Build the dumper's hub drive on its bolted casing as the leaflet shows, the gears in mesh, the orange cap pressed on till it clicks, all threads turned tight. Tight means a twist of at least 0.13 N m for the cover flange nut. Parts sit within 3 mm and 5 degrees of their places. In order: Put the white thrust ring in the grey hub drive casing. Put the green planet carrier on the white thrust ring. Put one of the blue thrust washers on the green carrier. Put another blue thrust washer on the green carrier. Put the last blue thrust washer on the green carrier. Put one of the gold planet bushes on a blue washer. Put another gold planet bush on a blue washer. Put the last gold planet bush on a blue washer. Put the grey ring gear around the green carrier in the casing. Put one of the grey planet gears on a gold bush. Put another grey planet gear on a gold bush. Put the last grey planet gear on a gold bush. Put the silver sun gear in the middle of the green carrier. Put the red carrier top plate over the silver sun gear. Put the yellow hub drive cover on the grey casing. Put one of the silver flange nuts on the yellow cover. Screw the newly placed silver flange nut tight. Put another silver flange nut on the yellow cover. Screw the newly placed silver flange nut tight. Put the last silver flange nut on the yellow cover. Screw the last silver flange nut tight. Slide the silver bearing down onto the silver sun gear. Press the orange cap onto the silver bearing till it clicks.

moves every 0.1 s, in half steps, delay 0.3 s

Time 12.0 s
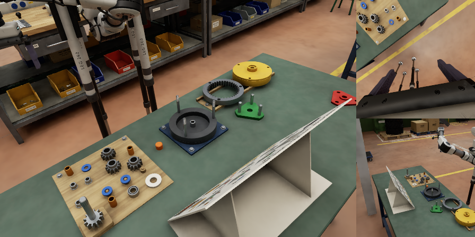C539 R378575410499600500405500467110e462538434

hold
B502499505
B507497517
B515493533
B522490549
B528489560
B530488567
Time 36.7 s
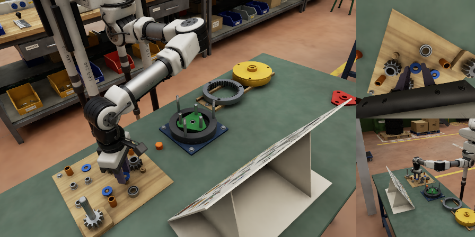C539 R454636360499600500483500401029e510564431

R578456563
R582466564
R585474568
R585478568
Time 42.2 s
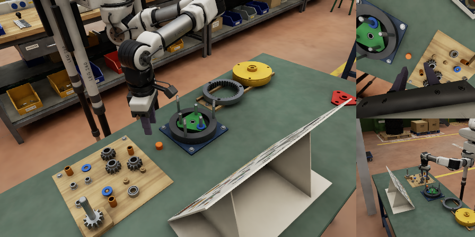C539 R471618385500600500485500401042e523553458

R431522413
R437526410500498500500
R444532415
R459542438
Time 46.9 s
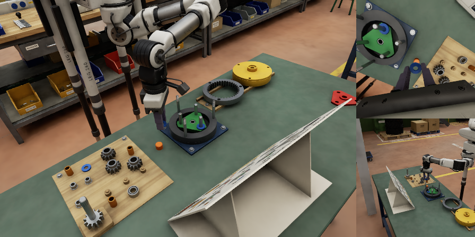C539 R485620398500600500486500401029e528553476

R574498583
R572504578
R554516560
R534526538
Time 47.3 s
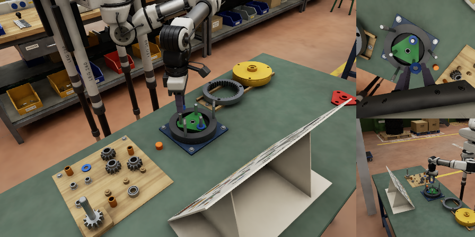C539 R498618413500600500486500401029e529553494

R517520518
R506508506500502500500
hold
hold
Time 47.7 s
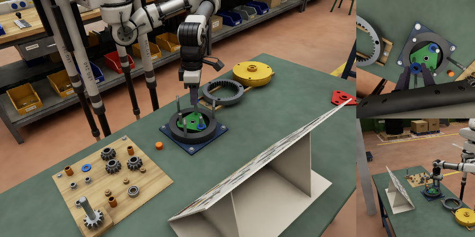C539 R508622424500600500486500401029e527556511

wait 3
R499510502499500502500
R499520502
R499526502
R500528500
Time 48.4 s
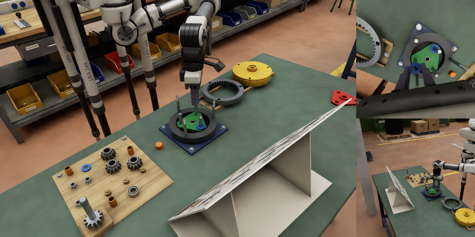C539 R508622425500600500486500401029e527557512

R500536500
R500546500
R500548500
R500542500
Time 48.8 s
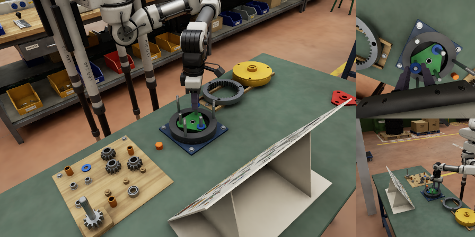C539 R508629425500600499486499401029e528560512

R500524500
hold
hold
R500500500
